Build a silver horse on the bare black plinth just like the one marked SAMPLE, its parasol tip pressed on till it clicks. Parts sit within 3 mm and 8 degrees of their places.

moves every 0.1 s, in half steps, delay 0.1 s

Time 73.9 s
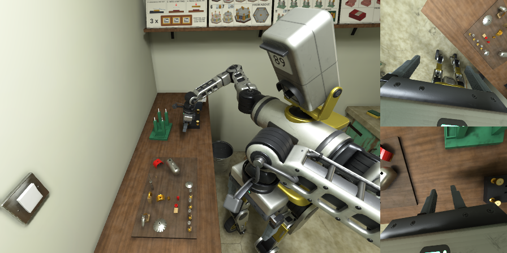C537 R483678467478598498496501600034e557601497 L529615304500600500453500588110e585574260

R491498395500502496500e417510484
R491498395500502496500e412512479
R492496394501502494500
R494496395500502496500
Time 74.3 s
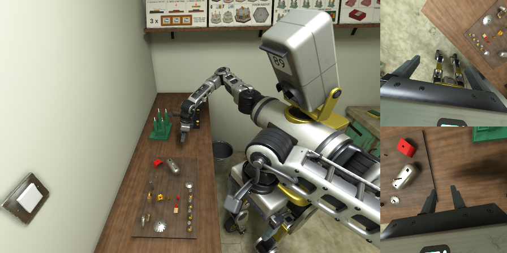C537 R481678444482598499498501600034e539603494 L529615304500600500453500588110e585575260

R496498395498502495500
R496498395498502495500
R496500395500502496500
R498500394501502494500
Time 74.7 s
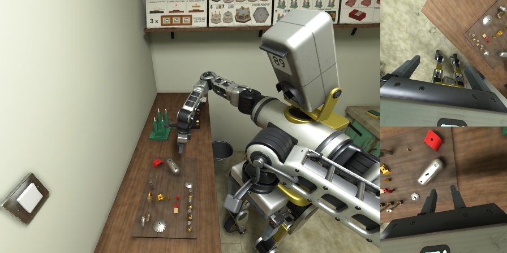C537 R479677420486599499500501600034e518606484 L529615304500600500453500588110e585574261

R498500394e418504417
R498500394500502496500
R500498395498502495500
R503500394498500495500
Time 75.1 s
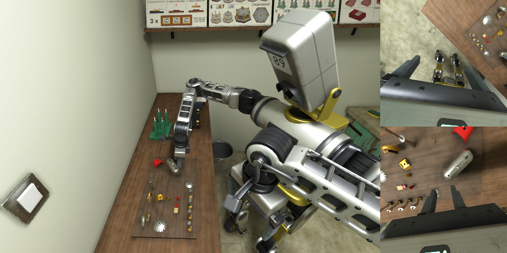C537 R479677396490599500501501600034e499607466 L529615304500600500453500588110e585574261

R503502394500500496500
R505502395500502496500
R507502394498502495500e471504399
R509502395498502495500e479504396
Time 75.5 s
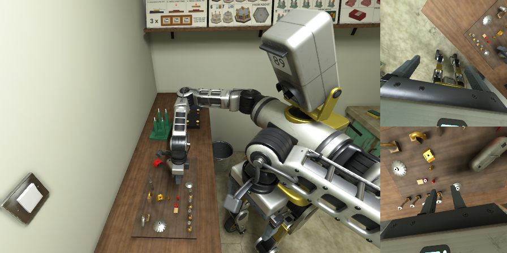C537 R479677373494600500502501600034e489610444 L529615304500600500453500588110e585574261

R512504394e488504398
R517506397499502497500e496512398
R521506399500502496500e505512400
R528508411
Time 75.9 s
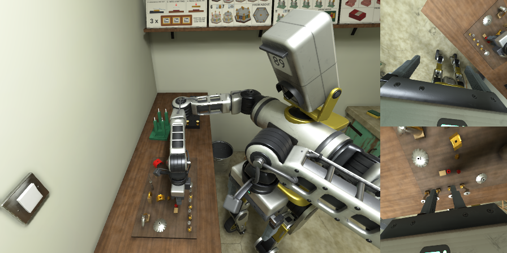C537 R482678349497600499504501600034e486611421 L529615304500600500453500588110e585574261

R533510427499500497500
R533510451
R528508476498500499500
R517506493
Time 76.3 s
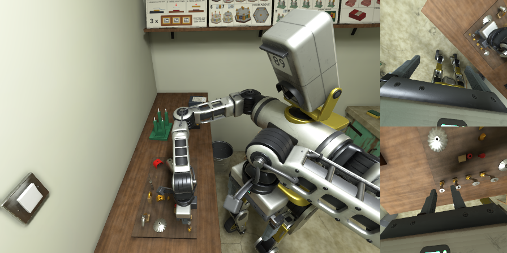C537 R489680333500600500504500600034e488614404 L529615303500600500453500588110e585574261

hold
R500500500
hold
R500500500
R500506500500500500495
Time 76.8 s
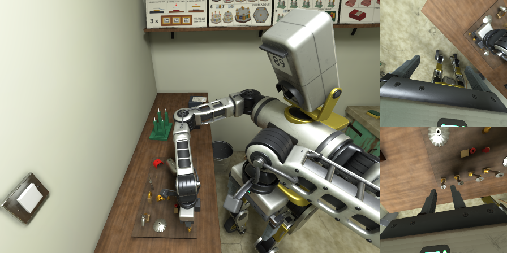C537 R491681332500600499504501600034e488614404 L529615304500600500453500588110e585574261

R501516498
R501528498
R501538498
R503536499
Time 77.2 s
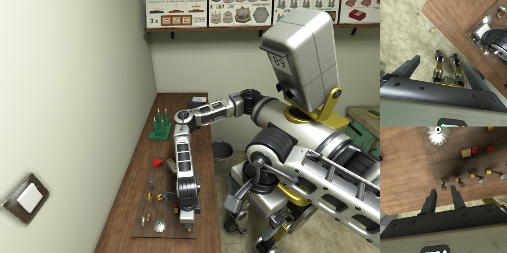C537 R491685332500600499505501600034e489616403 L529615304500600500453500588110e585574261

R501526498
R500516500
hold
hold
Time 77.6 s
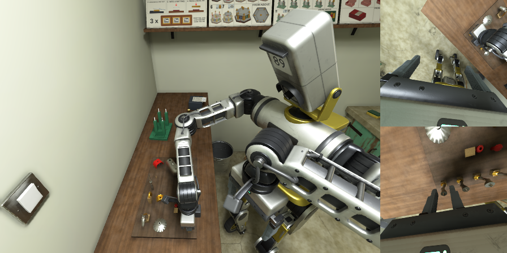C537 R491691331500600499504501600029e490619402 L529615304500600500453500588110e585574261

R500498500500500500494
hold
R500500500500500500494
hold
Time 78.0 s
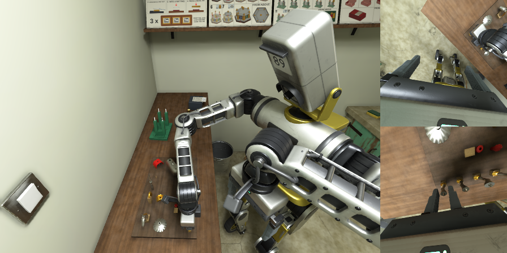C537 R491690331500600499504501600017e490619402 L529615304500600500453500588110e585574261

R500500500500500500494
hold
R500500500500500500495
hold
R500500500500500500495
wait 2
R500490500
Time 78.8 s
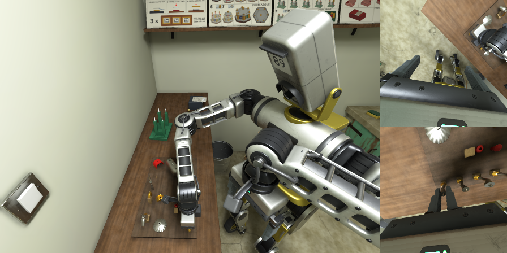C537 R491690331500600499504501600013e490619402 L529615304500600500453500588110e585574261

R500478500502498501500
R500470500
R497466501
R480468513
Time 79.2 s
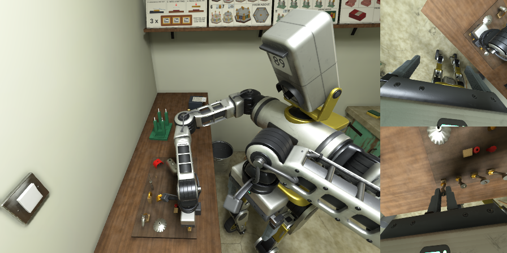C537 R491686331500600500504500600013e489617402 L529615304500600500453500588110e585574261

R463472526
R456472554501500498500
R457470579
R465472594
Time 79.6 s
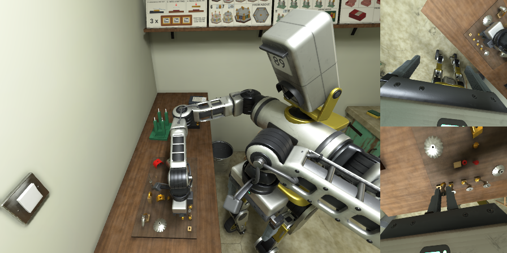C537 R483679340500600500504500600013e487613409 L529615303500600500453500588110e585574260

R473474600
R478478603
R482480605
R485482604
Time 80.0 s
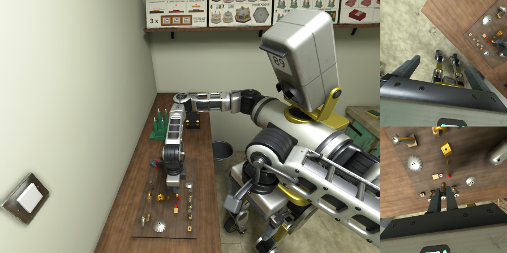C537 R478673363500600500504500600013e486610431 L529615304500600500453500588110e585574260

R487484605e526482593
R488486606500502500500
R491486605
R493488606
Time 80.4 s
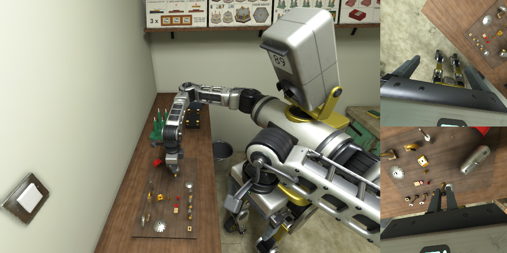C537 R475670386500600499504501600013e492606453 L529615304500600500453500588110e585574260

R495488606
R497490606
R497490606
R497492606
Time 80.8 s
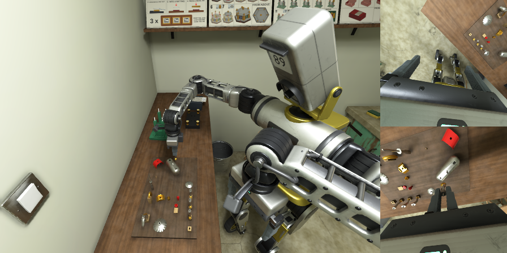C537 R474667410500600499504501600013e505605472 L529615304500600500453500588110e585574260

R499492606
R501494607
R501496607e572500544
R502496606e570504539
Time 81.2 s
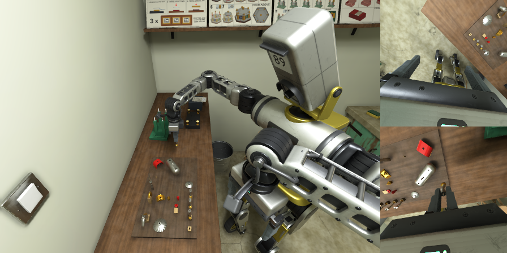C537 R474665434500600500504500600013e521604486 L529615304500600500453500588110e585574260

R504496606e566502533
R505498607e563498526
R505500607502502501500e558498522
R508502606e552500517
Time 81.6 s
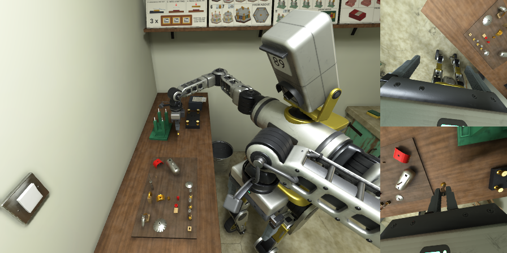C537 R476665458500600500505500600013e537604493 L529615304500600500453500588110e585575261

R510504607e547500514
R511506605e539500510
R512508606e534500508
R515510605e530500506
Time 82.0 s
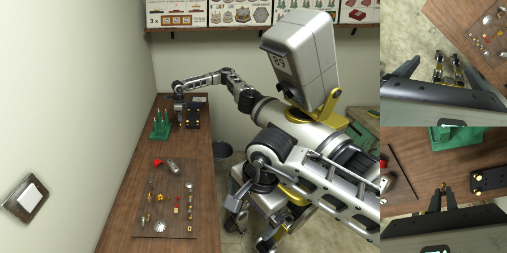C537 R478666482500600500505500600013e548604496 L529615304500600500453500588110e585574260

R518514605e524500505
R523520603e518502504
R527526600e514504503
R531532595e513508502 Le498502499
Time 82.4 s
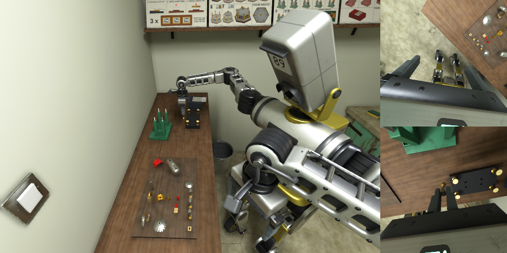C537 R483670505500600500505500600013e553604496 L529615304500600500453500588110e585575260

R536540585e511510501
R539548561e515508501
R539548539e515508501
R528534520e511508501
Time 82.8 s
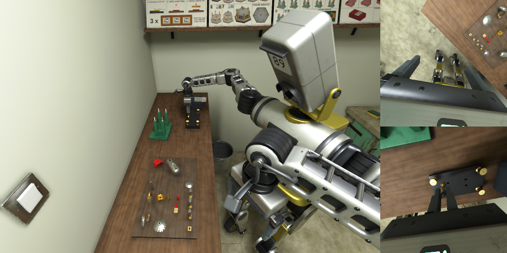C537 R491679521500600500505500600013e556606497 L529615304500600500453500588110e585575260

R516522508
R509512500
hold
hold
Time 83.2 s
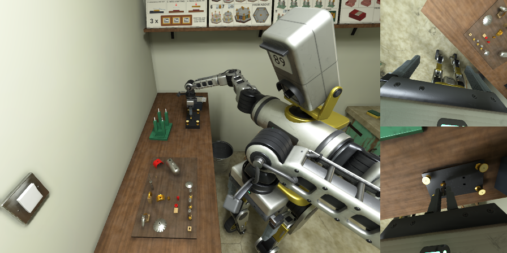C537 R495684523500600500505500600013e558607496 L529615304500600500453500588110e585574260

hold
R500508500498502499500
R502516501496504500500
R502518501
R502518501
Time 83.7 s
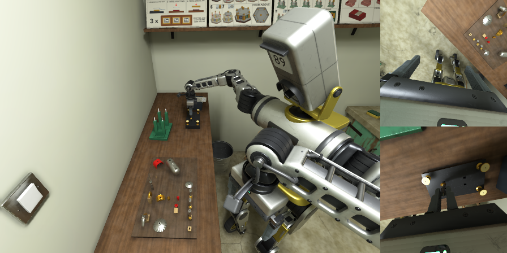C537 R495685523500600499507501600013e558608496 L529615304500600500453500588110e585574260

R499518502
R499518502
R501514503
R501508503
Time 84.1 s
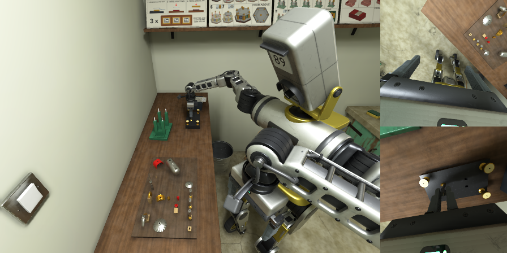C537 R495689523500600498507502600013e556609496 L529615304500600500453500588110e585574260

hold
hold
R499502502503500499510
hold
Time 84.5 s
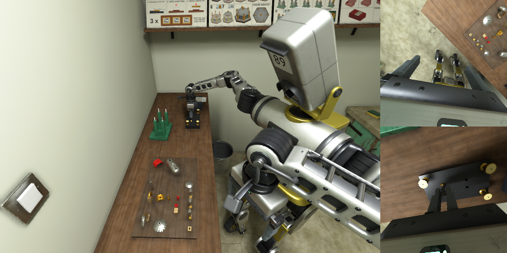C537 R495690523500600498507502600013e556609496 L529615303500600500453500588110e585574260

hold
hold
R501496498
R500486500
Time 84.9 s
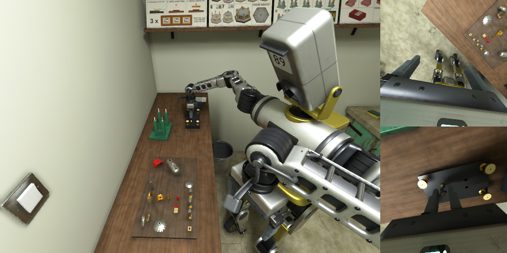C537 R495690523500600499507501600023e556609496 L529615304500600500453500588110e585574260

R500476500
R500464500e515496501
R496458498500500500511
R480464490
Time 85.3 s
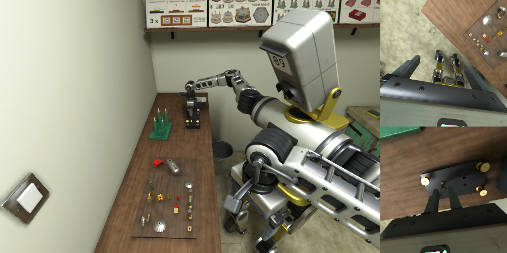C537 R495684523500600499507501600026e558608496 L529615304500600500453500588110e585575260

R463474475
R453480446499500502500
R454480422
R463484408501498503500e487498498
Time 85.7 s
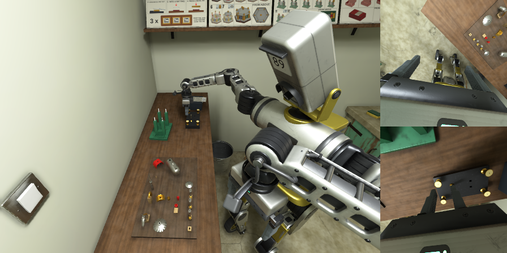C537 R486678515499600499507501600034e555606496 L529615304500600500453500588110e585575261

R469488400e494500499
R475492396498500504500e489498499
R479494396e487500498
R483494398499500502500e481504497
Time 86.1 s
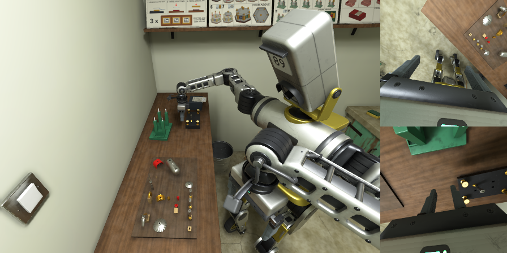C537 R480676493497600499506501600034e552605496 L529615304500600500453500588110e585575260

R486496397501500503500
R488498396
R489498395498500504500
R491498395
